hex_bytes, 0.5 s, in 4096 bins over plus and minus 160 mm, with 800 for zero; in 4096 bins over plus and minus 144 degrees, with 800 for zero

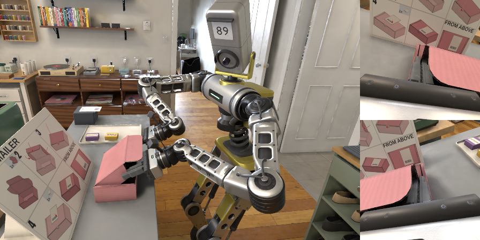R -187 474 809, -91 40 -12, -11 4 99, 2. L -162 475 621, -90 40 -15, -18 -3 98, 2. Base. Camera 574, 2 40 92, 100 -4 0

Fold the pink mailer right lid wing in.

800800800800800800FFF8077C17817F77F780DD19800800800
